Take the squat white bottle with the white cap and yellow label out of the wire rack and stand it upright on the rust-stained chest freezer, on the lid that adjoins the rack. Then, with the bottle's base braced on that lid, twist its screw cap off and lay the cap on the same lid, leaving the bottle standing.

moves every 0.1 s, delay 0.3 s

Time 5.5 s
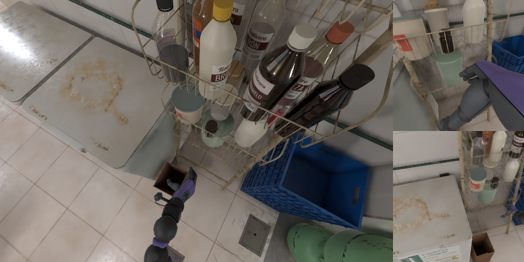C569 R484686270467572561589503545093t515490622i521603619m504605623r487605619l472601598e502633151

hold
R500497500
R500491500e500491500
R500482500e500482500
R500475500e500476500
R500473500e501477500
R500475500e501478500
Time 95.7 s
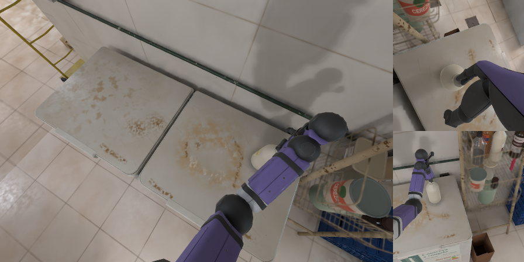C569 R588649300506578562498562422068t515505622i524589623m506588623r491531578l482532570e524619237

R498507499i500502500m501504501
R497509498
R497510498i501503500m501505501
Ri501505499m501507500
Rm501509500
Ri500507499m501510500
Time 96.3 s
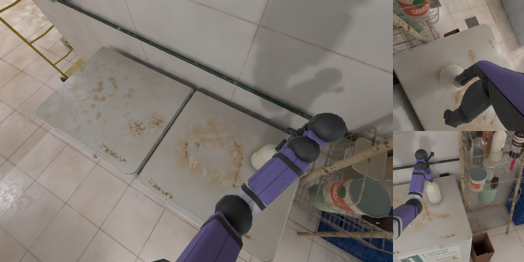C569 R588649299506579562498562421066t515505622i524587623m506586623r491531578l482532570e524619236

Ri500508499m501511500
R497512499i500509499m501512500
R496514498i500509498m501512500
R496515497i501510498m501513499
Ri501511498m501515499
Ri501513498
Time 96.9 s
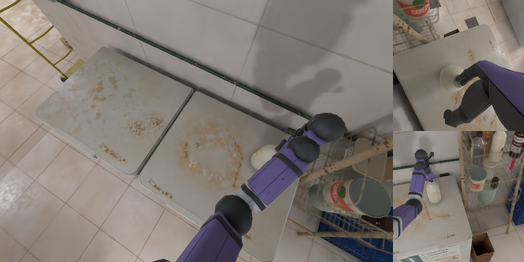C569 R588649299507579561498562421066t515505622i523586623m506586623r491531578l482532570e524619236

Ri501514497m501517500
Ri501515497m501518500
R495517498i501516497m502519500
R494519498i501517496m502520499
Ri502518496m502521499
R494519498i502519496m502522499
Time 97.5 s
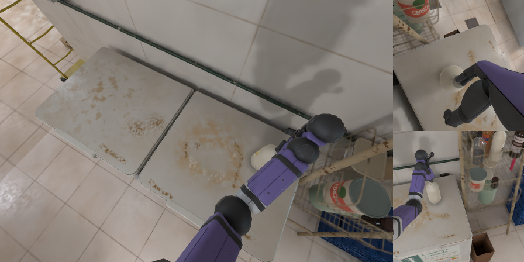C569 R588650299507579561498561421065t515505622i523585623m506585622r491531578l482532570e523620236

Ri502520495m501523499
Ri501521495m501524499
Ri501522495m501525499
R494519497502496502500i501523494m501526498
R494519497502492502500i501524494m501527498
R493520497502486502500m501527498
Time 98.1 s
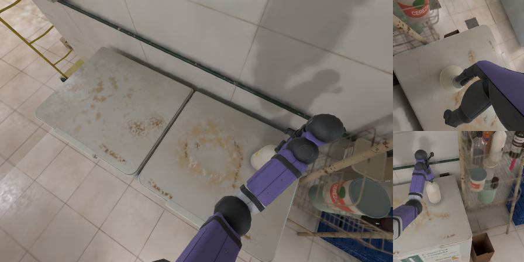C569 R587650299507579561498561421065t515505622i524585623m506585622r491531578l482532570e523620235

R492520497501482502500i502524493m501528497
R491520496501479502500m502528497
R491520495502478502500m502529497
R492520494502479502500i503522493m502529496
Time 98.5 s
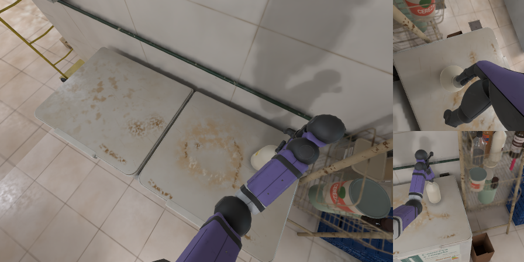C569 R587649299501579562507562421067t515505622i523587623m506586623r491531578l482532570e523620235

R492520494502479502500i503521494m502530496
R492520494502479503500i503520495m502531496
R492520494502478503500i503516497
R492520494501478502500i503514497m502532495
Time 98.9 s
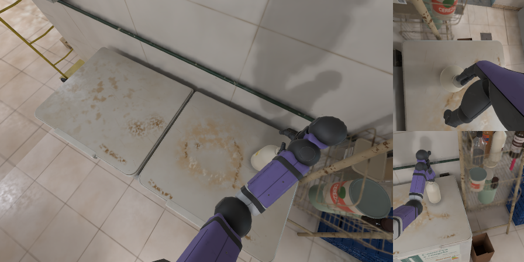C569 R585649299484579559529561426067t515505622i523588622m506586623r491531578l482532570e524620235

R492520494502479502500i503516496
R493520495502483503500i503515497m502534495
R493519495502487503500i503513498
R493519496501492503500i503511499
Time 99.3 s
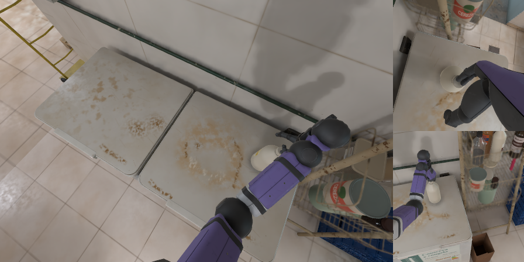C569 R584649298468579552549561438066t515505622i523587623m506586623r491531578l482532570e524620234

Ri503510499m502536495
R494519497i502509499m502536494
Ri502510498m502537494
R494519497502499504500
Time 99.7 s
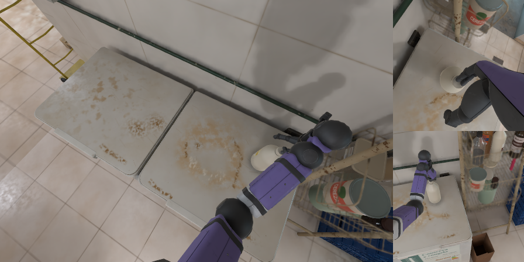C569 R583650297460580545560560448065t515505622i523585623m506585622r491531578l482532570e524620234

R493518497502496504500i502508499m502538494
R492518497502491504500i502507500m502539494
R491518497501486504500i502506500
R490518496501483504500i501504500m502540493
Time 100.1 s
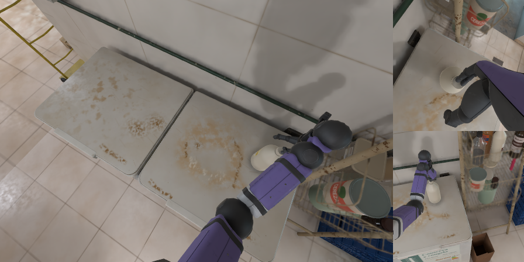C569 R583650297459580545561560448064t515505622i523584622m506584622r491531578l482532570e524620234

R490518496502482504500
R490518496502481504500i501504500m501539493
R491518495502480504500i500503500
R491518495501480504500
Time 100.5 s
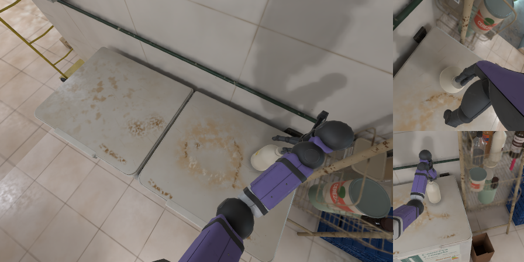C569 R583650296453580538568560458064t515505622i524584623m507585622r491531578l482532570e525620234

R491518495501481504500
R491518495501481504500
R491518495501481505500
R491518494501481505500
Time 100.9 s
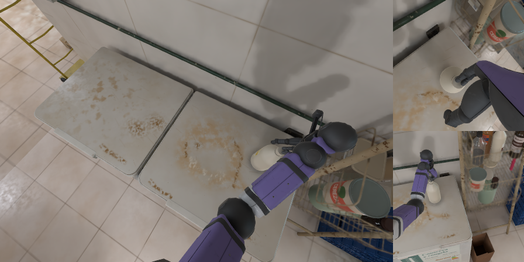C569 R582650295445580525577560478065t515505622i524584623m506585621r491531578l482532570e526619234

R491518494501481505500i501503500
R491518494501480505500
R491518494500481505500m501537495
R490518493500482505500m500536496
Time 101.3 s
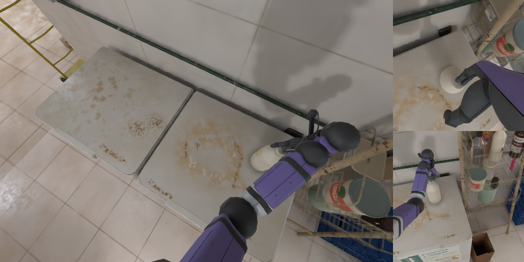C569 R582650293441580511580560498064t515505622i523583623m506586621r491531578l482532570e527618235

R491518492499485505500i500502499m499535496
R491518493499488505500m498534496
R492518494499493505500i499503500m498534497
Rm498534497
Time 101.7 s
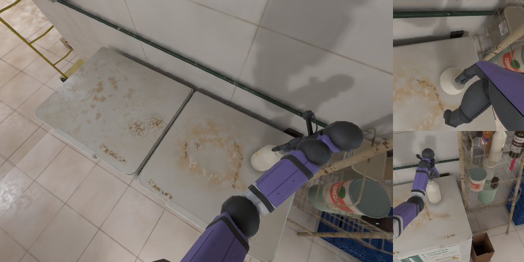C569 R582650292441581496579559519066t515505622i524584623m508587620r491531578l482532570e528617236

Ri499503500m498533497
hold
Ri500506499m498532498
Ri501506499
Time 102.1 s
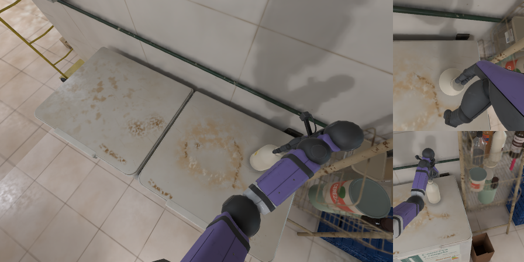C569 R582650292442581490576558528064t515505622i523581623m507587620r491531578l482532570e528616236

Ri501507500m499532498
Ri501506500
hold
hold
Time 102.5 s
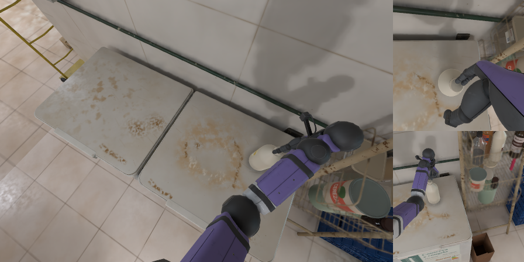C569 R582650292442581490576558528063t515505622i523581623m506585621r491531578l482532570e528616236

R492512496i500508499
R492506496m500532498
R493501497
R495497499i501504500m500530497
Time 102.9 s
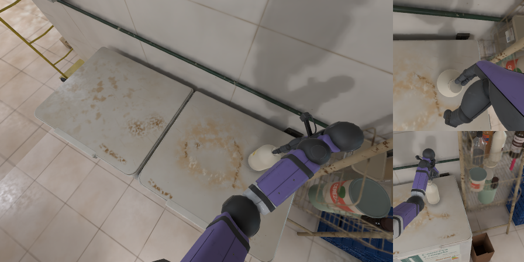C569 R582650292442581490576559528063t515505622i523580623m506585621r491531578l482532570e528616236

R497495500i501503500
R499495500
R499498499m500516497
Rm500508498
